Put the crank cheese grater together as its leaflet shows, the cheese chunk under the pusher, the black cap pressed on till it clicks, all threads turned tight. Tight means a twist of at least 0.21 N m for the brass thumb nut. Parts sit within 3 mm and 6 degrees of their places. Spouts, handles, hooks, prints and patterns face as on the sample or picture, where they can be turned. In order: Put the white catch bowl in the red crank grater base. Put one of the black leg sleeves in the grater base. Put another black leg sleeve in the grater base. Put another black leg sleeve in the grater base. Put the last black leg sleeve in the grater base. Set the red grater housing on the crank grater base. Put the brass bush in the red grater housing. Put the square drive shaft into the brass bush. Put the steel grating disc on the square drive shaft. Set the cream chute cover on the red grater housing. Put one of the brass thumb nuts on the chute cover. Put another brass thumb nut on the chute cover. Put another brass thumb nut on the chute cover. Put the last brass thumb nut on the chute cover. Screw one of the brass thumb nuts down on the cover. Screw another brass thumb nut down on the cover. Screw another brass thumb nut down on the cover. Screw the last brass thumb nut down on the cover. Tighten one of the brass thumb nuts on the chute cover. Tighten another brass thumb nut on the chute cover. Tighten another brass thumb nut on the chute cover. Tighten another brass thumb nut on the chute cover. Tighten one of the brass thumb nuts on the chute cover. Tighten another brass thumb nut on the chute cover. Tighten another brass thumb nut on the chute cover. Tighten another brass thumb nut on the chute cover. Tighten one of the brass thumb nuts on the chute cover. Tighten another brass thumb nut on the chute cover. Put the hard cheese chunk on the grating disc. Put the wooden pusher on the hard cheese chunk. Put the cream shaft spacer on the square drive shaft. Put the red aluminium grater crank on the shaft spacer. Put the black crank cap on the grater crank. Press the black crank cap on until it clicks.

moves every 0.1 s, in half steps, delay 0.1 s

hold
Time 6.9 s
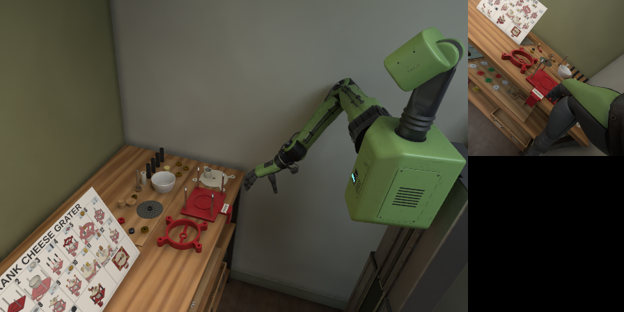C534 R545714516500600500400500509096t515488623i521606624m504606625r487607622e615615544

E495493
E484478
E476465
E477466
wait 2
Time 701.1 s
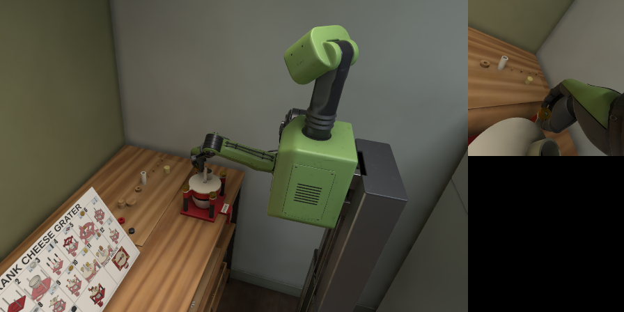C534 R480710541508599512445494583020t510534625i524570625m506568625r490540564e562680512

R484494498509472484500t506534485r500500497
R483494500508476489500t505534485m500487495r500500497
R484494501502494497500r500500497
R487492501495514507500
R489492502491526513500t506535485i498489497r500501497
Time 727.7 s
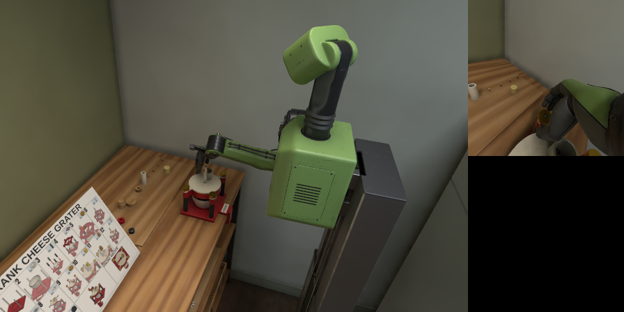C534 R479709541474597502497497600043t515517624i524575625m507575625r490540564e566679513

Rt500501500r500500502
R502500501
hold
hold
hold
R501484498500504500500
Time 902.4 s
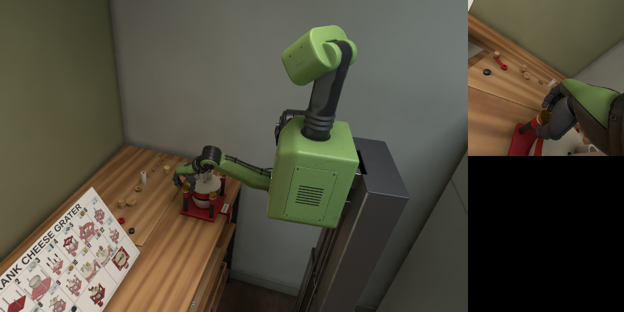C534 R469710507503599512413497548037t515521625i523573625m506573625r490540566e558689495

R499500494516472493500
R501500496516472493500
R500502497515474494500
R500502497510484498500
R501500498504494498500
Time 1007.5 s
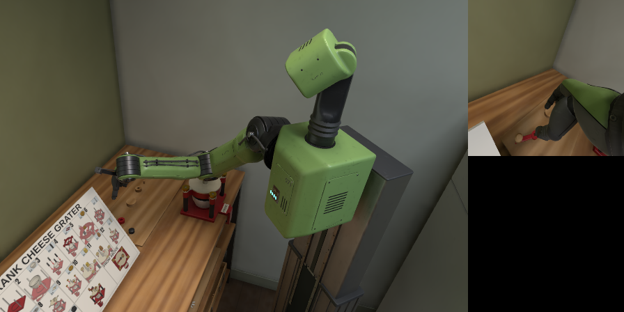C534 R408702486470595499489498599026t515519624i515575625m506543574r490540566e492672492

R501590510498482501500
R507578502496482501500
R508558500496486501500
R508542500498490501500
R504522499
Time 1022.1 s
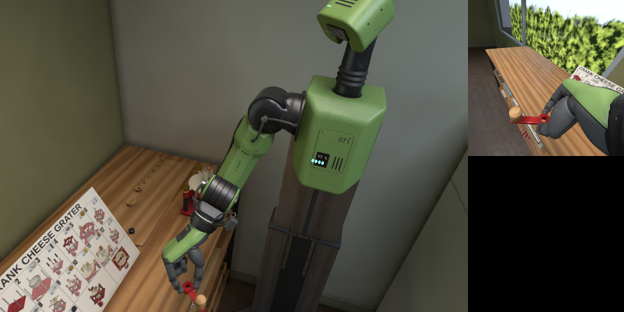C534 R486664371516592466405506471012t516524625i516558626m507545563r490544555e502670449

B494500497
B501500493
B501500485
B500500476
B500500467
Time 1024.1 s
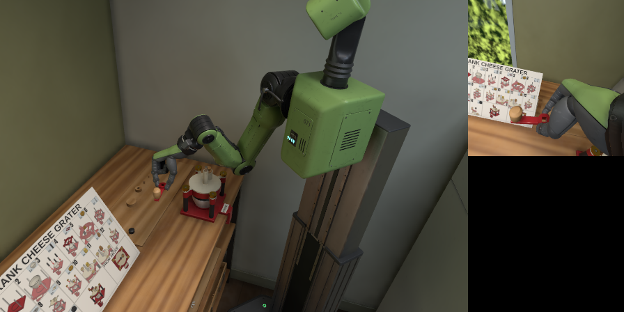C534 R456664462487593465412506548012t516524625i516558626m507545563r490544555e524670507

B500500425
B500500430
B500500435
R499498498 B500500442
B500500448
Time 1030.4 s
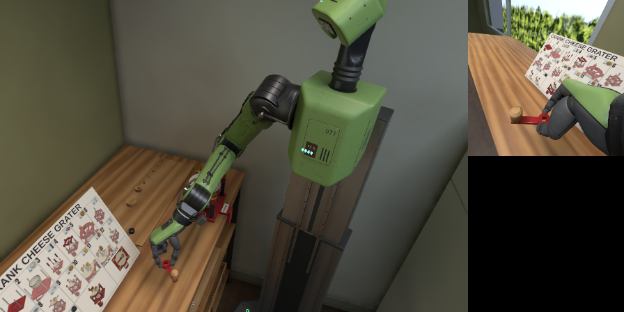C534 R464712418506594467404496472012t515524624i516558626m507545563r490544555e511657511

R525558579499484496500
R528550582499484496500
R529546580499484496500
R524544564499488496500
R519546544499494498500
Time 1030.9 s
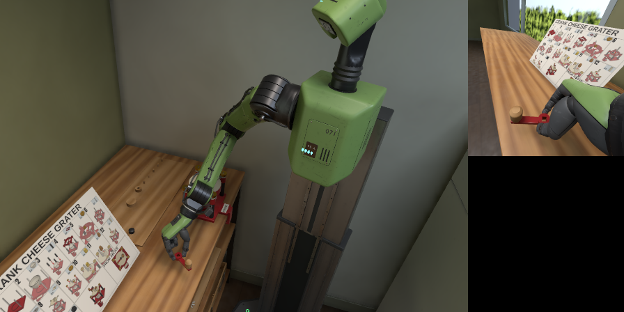C534 R471728441515593467410499457012t515524624i516558626m507545563r490544555e512644525

R511542521498498499500
R505534505499502502500
R502520499
hold
hold
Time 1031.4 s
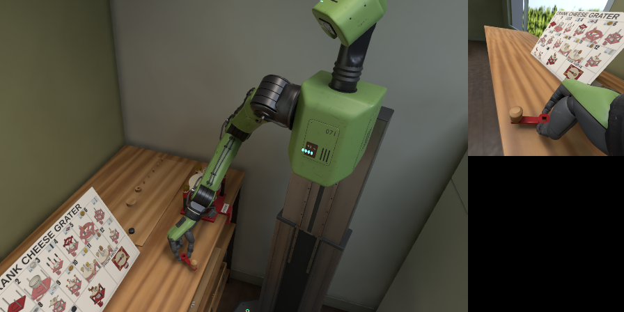C534 R474737445515593466410498456012t515524624i516558626m507545563r490544555e517648523

hold
hold
R498508499498502499500
R498516499
R500518500498502499500
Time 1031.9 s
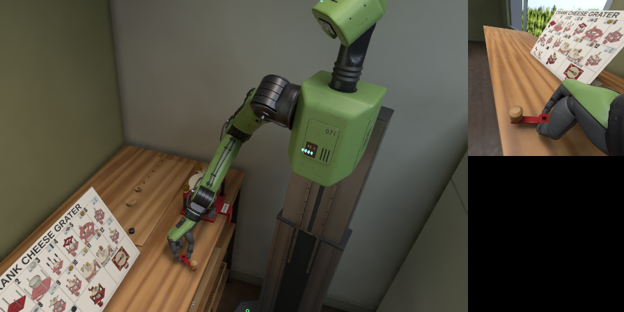C534 R473739445514593465410498457012t515524624i516558626m507545563r490544555e518649522

R500514500
R500506500500500500500
R500502500
R500500500500500500500
hold
hold
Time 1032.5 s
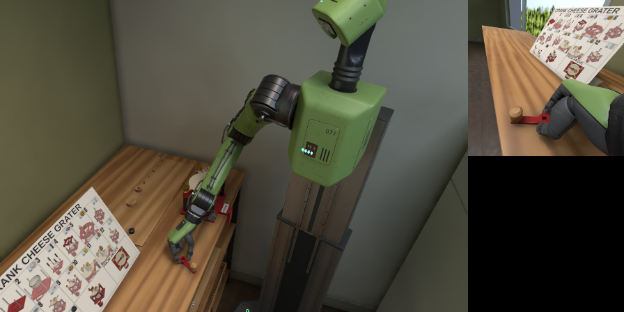C534 R473741445514593465409498458012t515524624i516558626m507545563r490544555e519651521

Rt502516496i503484494
Rt501505499i501495498
Rt500499500i500501500
Rt500498500i499502500
Rt500497500i499503500
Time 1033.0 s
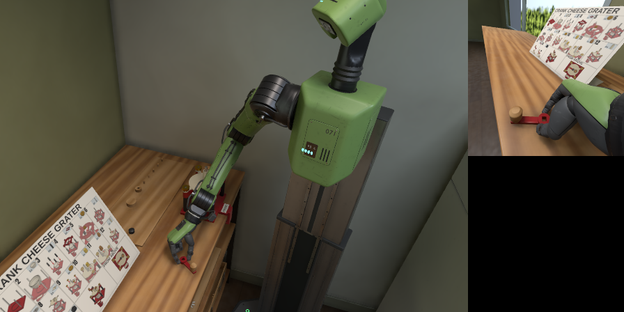C534 R473740445514593465409498458015t515522624i516560626m507545563r490544555e519651521

Rt500496500i499503500
Rt500490500i499516499m500498503r500498504
Rt500493500i500514499m500499507r500497506
Rt500498500i500510499m500500506r500498507
Rt500502500m500500506r500499506
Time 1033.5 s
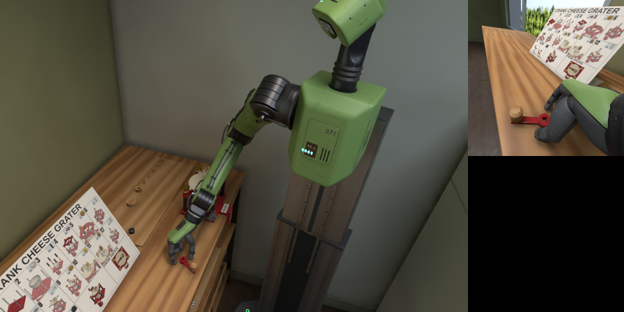C534 R473740445514593465409498458030t515514624i515575625m507544569r490541561e519651521

Rt500504500m499500505
R500492500500498500500r500500503
R500482500
R500476500500496500500m500500501r500500501
R500476500500496500500
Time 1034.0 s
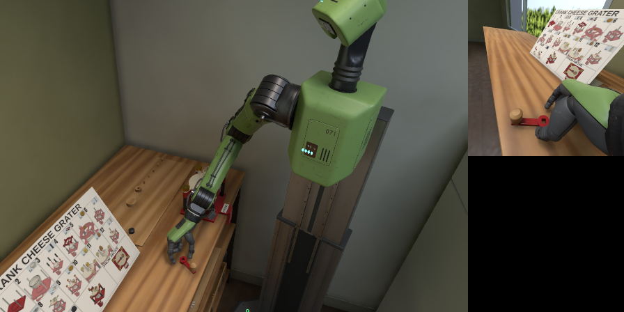C534 R473737445515593465410498456027t515518624i515576625m506543574r490541566e517648523

R500476500500496500500
R500478500500496500500
R500486500
hold
hold
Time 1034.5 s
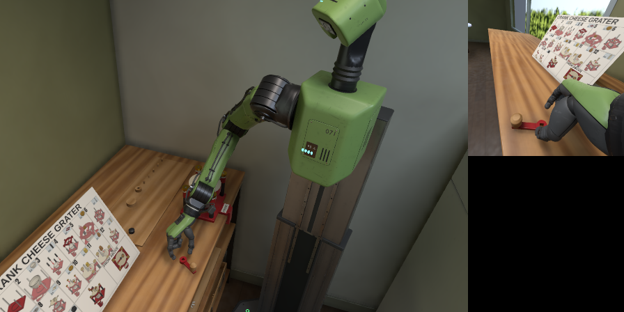C534 R473733445516593466411498454027t515518624i515576625m506543574r490541566e514645525

hold
R501498498503496503500
R501498498507494506500
R501496498512490509500
R503496497516488510500
R505494497519484513500
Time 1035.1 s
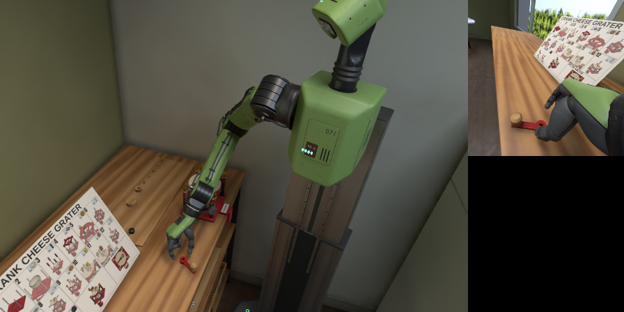C534 R473733445513595473414497449027t515518624i515576625m506543574r490541566e514645525

R507492498523482514500
R507490498523480514500
R507490498523480514500
R506498500520484511500
R504506501516488508500
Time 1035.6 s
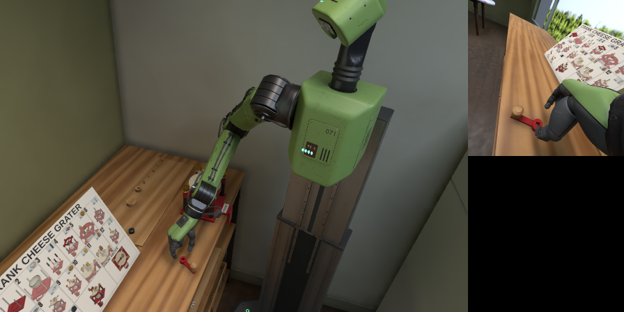C534 R474731445503600494425498434027t515518624i515576625m506543574r490541566e515647524

R502518501509494504500
R502528501
R502520501
R500506500
hold
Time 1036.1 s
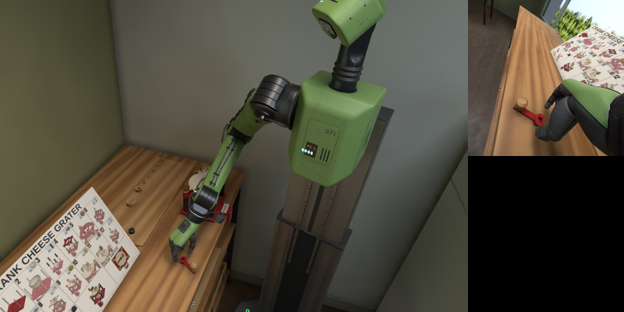C534 R474735446500600500427500432027t515518624i515576625m506543574r490541566e518650521

hold
hold
R500510500
R498520499500502500500
R498522499
R501518498
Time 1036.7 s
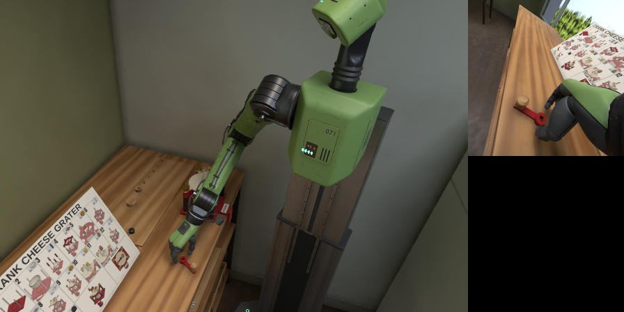C534 R474739446500600499426500432027t515518624i515576625m506543574r490541566e520652520

R500514500
R500510500
R500506500
hold
hold
Rt500504500i500495500
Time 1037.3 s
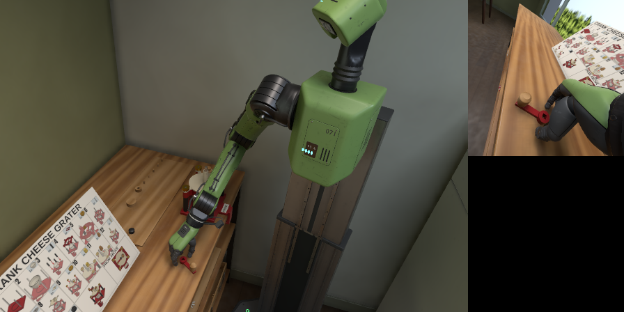C534 R474741446500600499426499432027t515518624i515576625m506543574r490541566e521653518

hold
Rt500504500
Rt500504500i500495500
Ri500495500
Rt500504500i500495500
Rt500504500i500494500
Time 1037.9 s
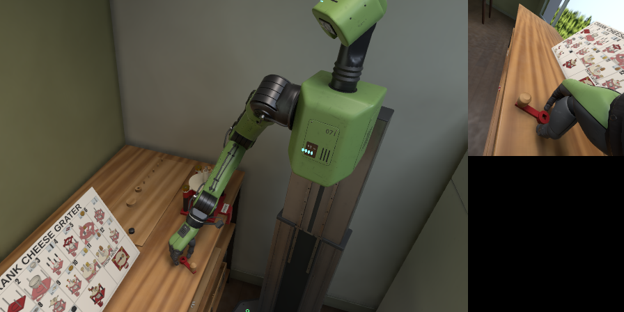C534 R474741446500600499426499432018t515524624i515570626m506543574r490541566e521653518

Rt500504500i500494500
Rt499504500i500493499
Rt500504500i501493499
Rt500504500i501493500
Rt500506498i501493498m500500499r500500499
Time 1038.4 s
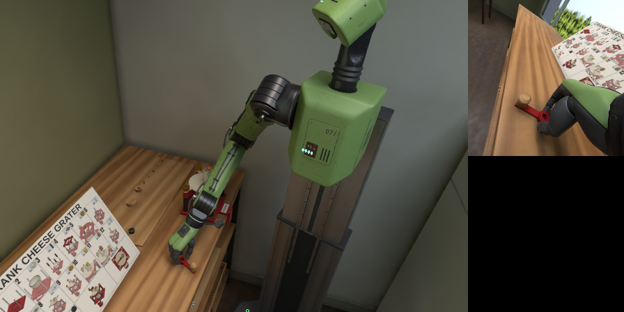C534 R474741446500600499426499432011t515528625i515565626m506543574r490541566e521653518

Rt501513496i502486495m500500497r500500497
Rt502520493i503480492
Rt502519494i503481493m500500497r500500497
Rt502519494m500500497r500500497
R502502501m500500497
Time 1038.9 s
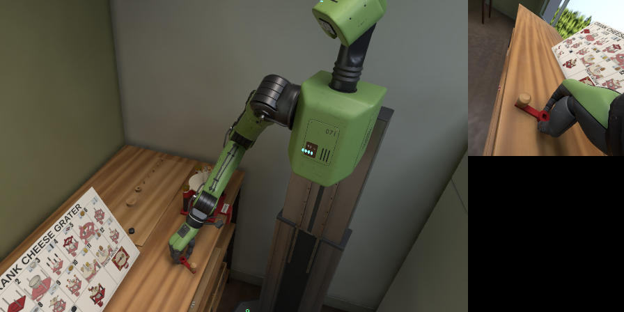C534 R474741446500600499426499432010t515529624i515563625m506544570r490541562e521653518

Rm500500497r500500497
hold
Rm500500497r500501497
hold
Rm500500497r500501498
R502498501
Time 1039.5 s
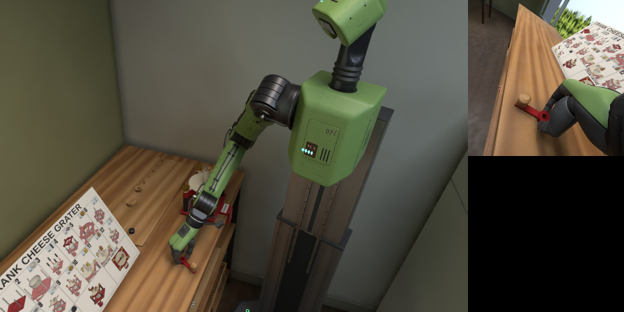C534 R474741446500600499426499432010t515529624i515563625m506544566r490542558e521653518

R502492501m500501498r500501499
R500480500
R500470500
R500458492502498501500
R502446478501498502500
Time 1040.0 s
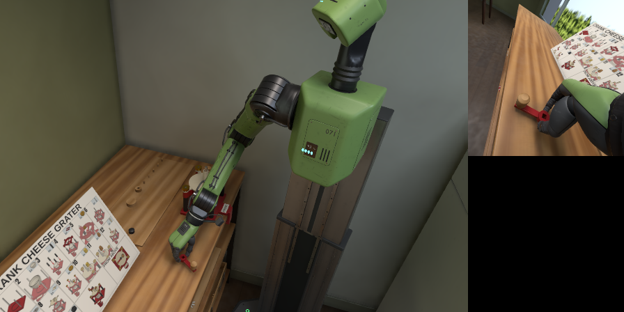C534 R474736446500600500427500432010t515529624i515563625m506545563r490543556e518650521

R500440452501498504500
R501444424503500505500
R504446406503500505500
R507442403501500504500
R510438406501498502500
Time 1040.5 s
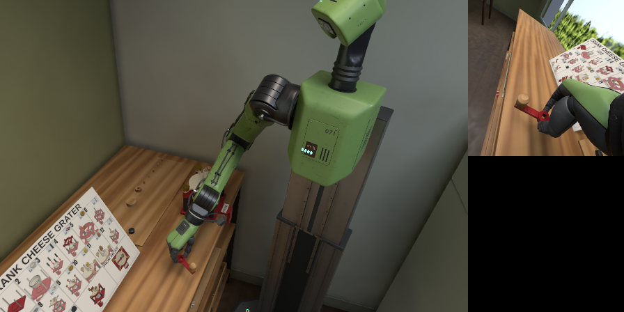C534 R474721429496600502427498432010t515529624i515563625m506545563r490543556e520659511

R513432410502496501500
R517428418501494498500
R522424423499492498500
R528420427499490498500
R530416431499488496500
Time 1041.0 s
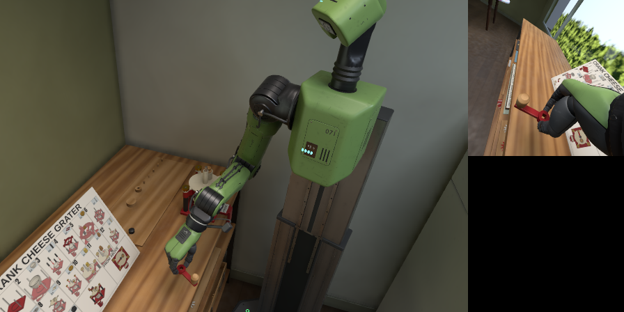C534 R478704408496600502430499429010t515529624i515563625m506545563r490543556e525670492

R530418442499488496500
R529426452497488495500
R528440464497488497500
R523456477499490498500
R514472487499494498500
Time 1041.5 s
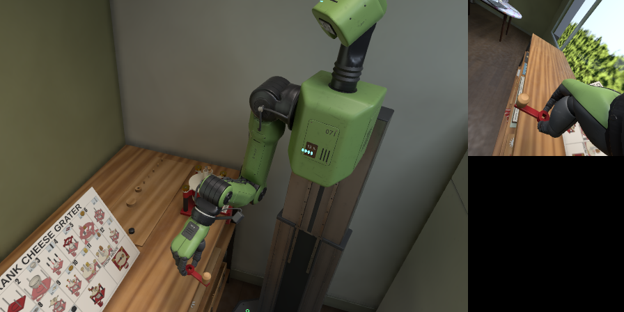C534 R486683393499600500439499421010t515529624i515563625m506545563r490543556e528675466

R506488493
hold
R500500500
hold
hold
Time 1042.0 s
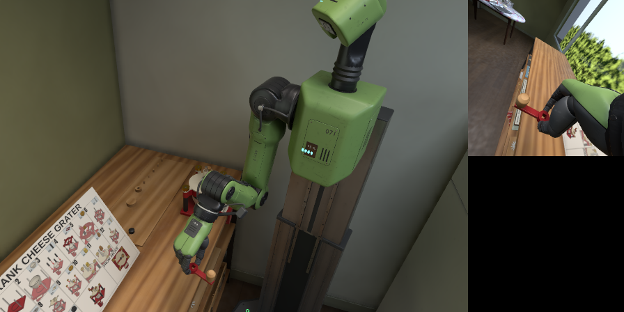C534 R487680392500600499440499420010t515529624i515563625m506545563r490543556e529675464

R502494494
R503488490499498498500
R504484486
R506480485499498498500
R509470482497496497500
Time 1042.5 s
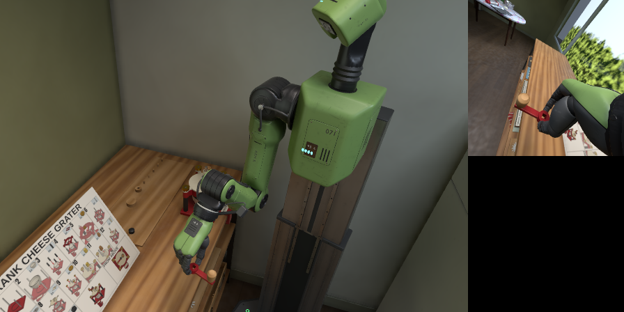C534 R488677389501600499441499419010t515529624i515563625m506545563r490543556e528675459

R512462476497494497500
R513456473495494497500
R515456473495494497500
R514462479497494497500
R510470484499494498500
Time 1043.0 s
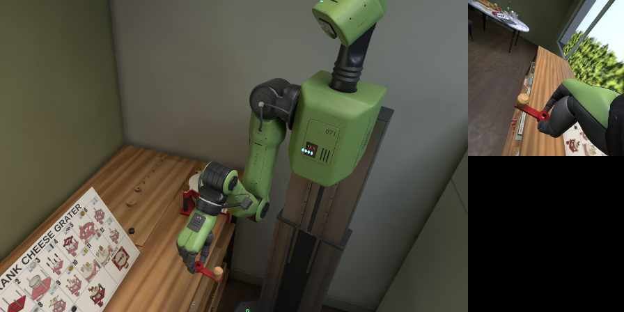C534 R491666383504600495445498416010t515529624i515563625m506545563r490543556e528674446

R506484491
hold
hold
hold
R500500500 B500500499
B500500494
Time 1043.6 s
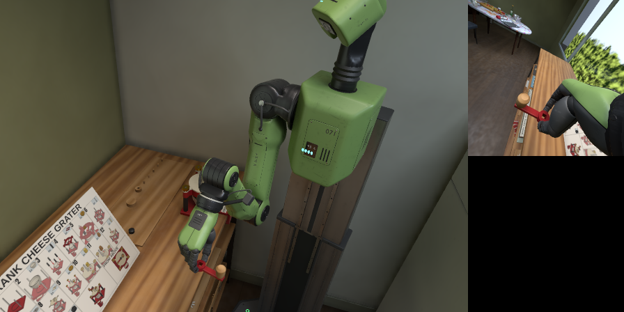C534 R492664382504600495447498415010t515529624i515563625m506545563r490543556e527673443

B500500485
B500500476
R500498502 B500500468
B500500461
R500500502 B500500454
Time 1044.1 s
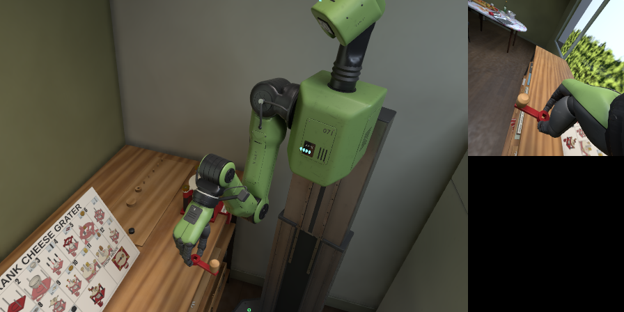C534 R486664389504600494440498420010t515529624i515563625m506545563r490543556e526673448

B500500447
B500500441
B500500436
B500500431
B500500426
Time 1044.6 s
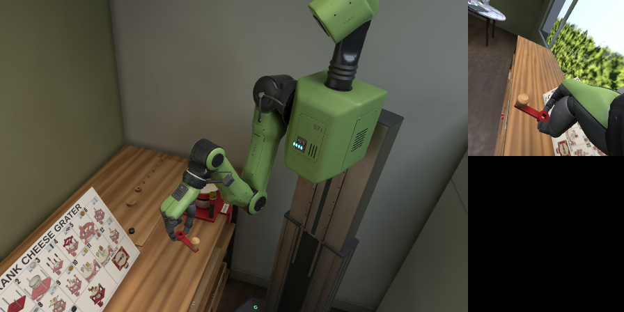C534 R475664410503600494424498434010t515529624i515563625m506545563r490543556e526673460

Rt503520494i503482494r500501499 B500500422
B500500419
R500498502498502500500 B500500418
B500500416
R501500502500500500500 B500500415
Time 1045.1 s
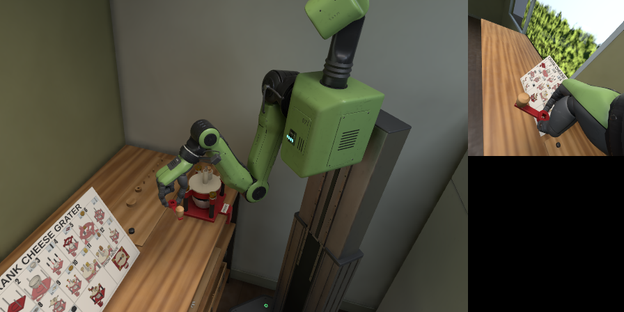C534 R467664439501600493410498457010t516529624i516564625m506545563r490544555e529673472

B500500415
B500500416
B500500417
B500500420
B500500423
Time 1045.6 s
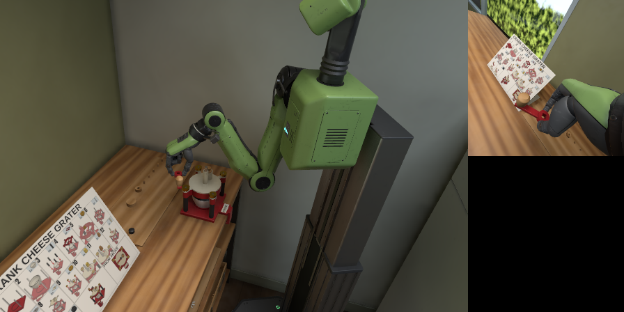C534 R468664474499600493401498487010t516529624i516564625m506545563r490544555e537673486

B500500427
B500500432
B500500438
R499500499 B500500443
B500500449
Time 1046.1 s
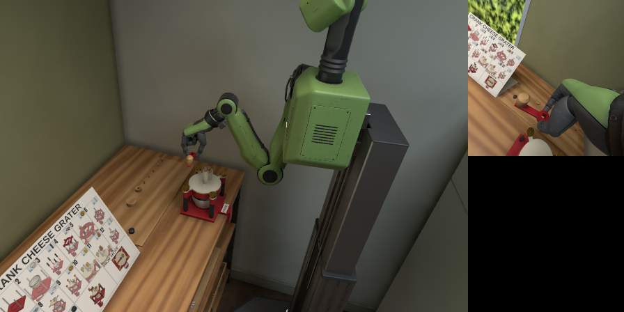C534 R478664504497600494401498516010t516529624i516564625m506545563r490544555e549673497

B500500456
B500500464
B500500471
R499498497 B500500479
B500500487
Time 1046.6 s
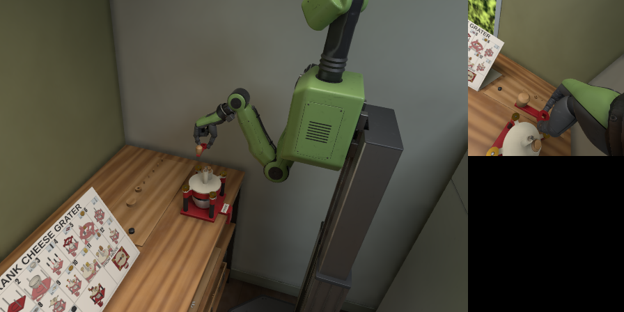C534 R486664518496600494405498530010t516529624i516564625m506545563r490544555e555673500

hold
R498500499
hold
hold
hold
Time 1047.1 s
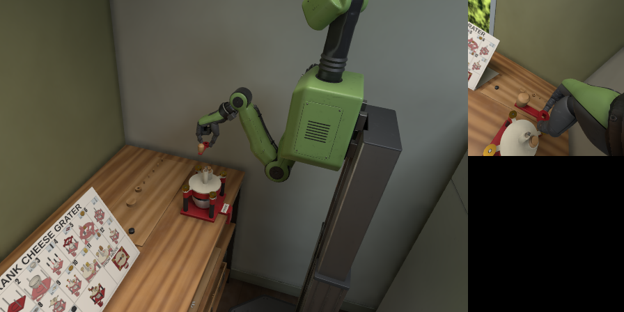C534 R487664519496600494405498531010t516529624i516564625m506545563r490544555e555673500

R500504500
R500518500e500518500
R500534500e500536500
R501546498e503544499
R500550500e508544498
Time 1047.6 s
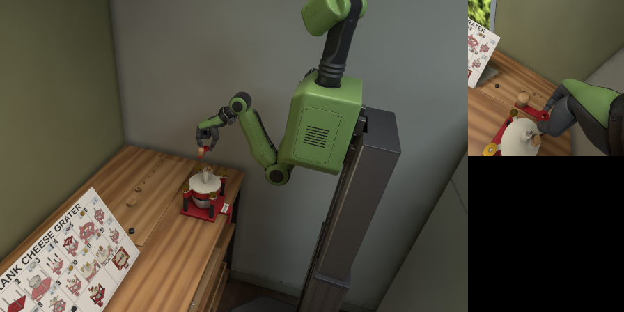C534 R487671519496600494405498531010t516529624i516564625m506545563r490544555e556679500

R500548500e505544498
R500538500e497542501
R500522500e486534504
hold
Rt501519494i503481493
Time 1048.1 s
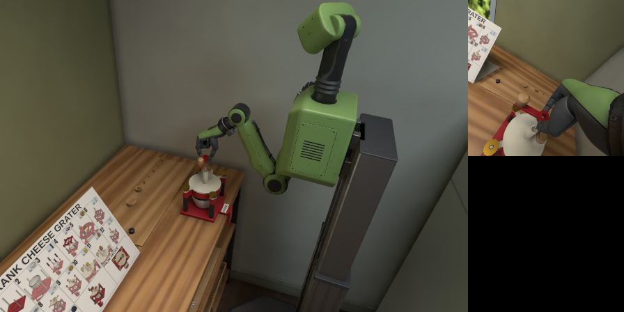C534 R487679519496600494405498531010t516529624i516564625m506545563r490544555e555688500

hold
hold
hold
R502506505500502496500
R503512511499504493500
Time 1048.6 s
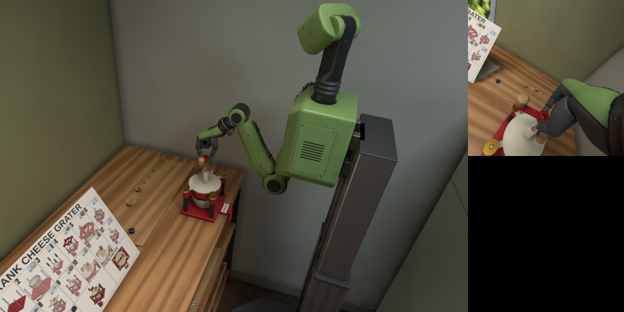C534 R487680519497600494405499531010t516529624i516564625m506545563r490544555e555688501

R503526511
R502536505
R502536501501500498500
R500528500
R500516500
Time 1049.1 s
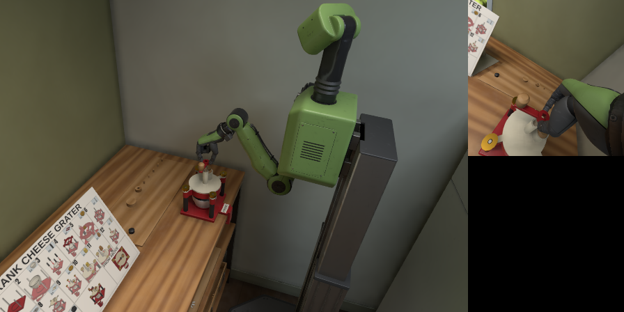C534 R488687521500600495406501533010t516529624i516564625m506545563r490544555e560689501

hold
hold
hold
hold
R500502500499502502500
R500506500
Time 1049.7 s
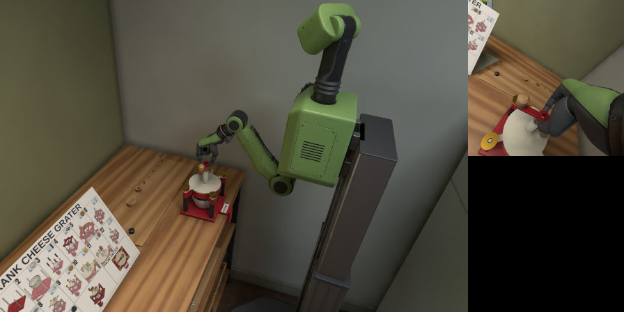C534 R487688521499600495406501533010t516529624i516564625m506545563r490544555e561689500

R502508501499502502500
R500508500
R500508500
R500508500
R500506500
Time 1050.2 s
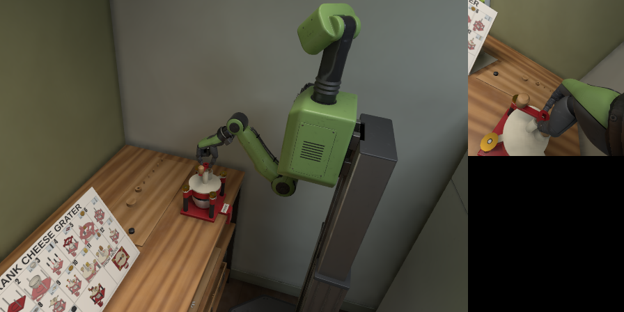C534 R488690521498600494406500534010t516529624i516564625m506545563r490544555e564690500

Rt503519494
hold
hold
hold
R501504498
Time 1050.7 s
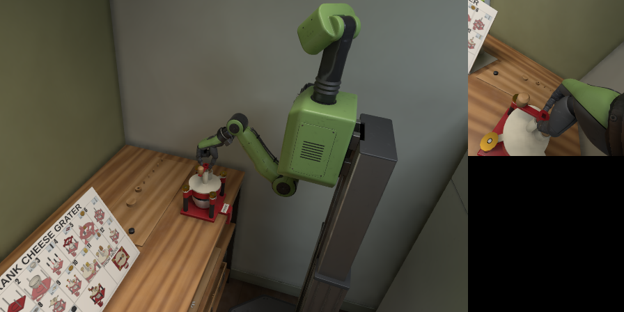C534 R488691521498600494406500534010t517529624i516564625m506545563r490544555e564690500

R501510498
R501514498
R501516498
R500514500
R500510500
